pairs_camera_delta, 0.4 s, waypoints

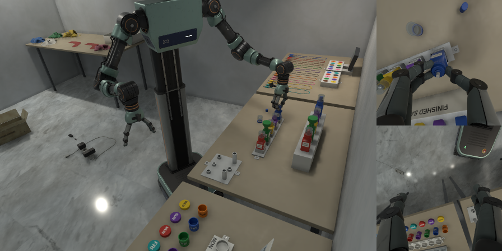R -229 50 1194, 9 83 55, 76 -42 50, 126, tips 0 -75 146, 12 74 147, -12 74 147. L 538 -112 1508, 6 85 52, 83 -33 45, 20, tips 0 19 145, 12 -18 146, -12 -18 146. Base. Camera 897, -9 -83 -55

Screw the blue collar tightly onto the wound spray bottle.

R: position x=+0 y=+0 z=+0 index index_x=+0 index_y=+0 index_z=+0 middle middle_x=+0 middle_y=+0 middle_z=+0 | L: position x=+0 y=+1 z=-1 rotation rx=+5.0 ry=+42.7 rz=+28.4 grip=-14 thumb thumb_x=+0 thumb_y=-19 thumb_z=-8 index index_x=+0 index_y=+15 index_z=-6 middle middle_x=+0 middle_y=+15 middle_z=-6 | base forward=+0 left=+0 turn_left=+0.0
